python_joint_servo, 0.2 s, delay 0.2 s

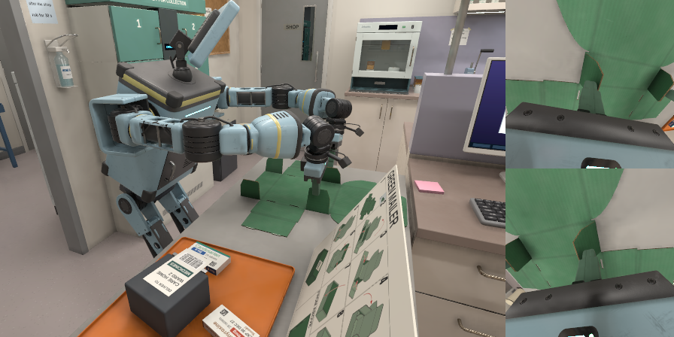R joints 117 20 -93 62 -78 80 -137, 631 -106 72, 2 22 -98, -3 -98 -22, 0. L joints 116 18 -92 56 103 -83 36, 640 113 73, -1 -23 -97, -3 -97 23, 0. Torso joints 428. Base. Camera 767 -943 506, -35 85 -40, 92 38 -1
right.servo_j([2.044, 0.341, -1.623, 1.079, -1.361, 1.404, -2.386])
right.gripper.move(0.000)
left.servo_j([2.032, 0.316, -1.601, 0.985, 1.798, -1.446, 0.623])
left.gripper.move(0.000)
torso.move(0.428)
base.move(0.000, 0.000, 0.000)

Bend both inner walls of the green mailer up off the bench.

right.servo_j([2.107, 0.598, -1.664, 1.393, -1.407, 1.477, -2.323])
left.servo_j([2.090, 0.572, -1.646, 1.286, 1.749, -1.508, 0.677])
